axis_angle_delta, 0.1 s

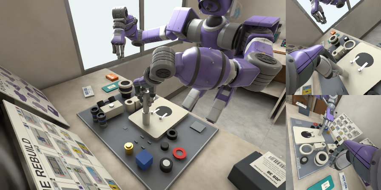R 446 -309 218, 0 0 -100, 76 65 0, 4, tips 15 37 125, 24 56 125, 6 57 125, -10 40 66. L 571 0 148, 0 1 -100, 16 99 1, 23, tips 16 -26 124, 23 -65 125, 6 -65 125, -10 -42 57. Base. Camera 932 361 514, -58 -60 -55, -72 69 -1

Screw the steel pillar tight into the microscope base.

right position: 0.0 0.0 0.0; gripper: 0.4; thumb: 0.0 0.0 -0.1; index: 0.0 0.0 0.0; middle: 0.0 0.0 0.0; ring: 0.0 0.0 0.0
left position: -0.1 0.0 0.0; rotation: 0.00 0.00 1.00 25.5; gripper: 2.9; thumb: 0.0 0.3 -0.1; index: 0.0 -0.4 0.0; middle: 0.0 -0.3 0.0; ring: 0.0 0.0 0.1
base: 0.0 0.0 0.0
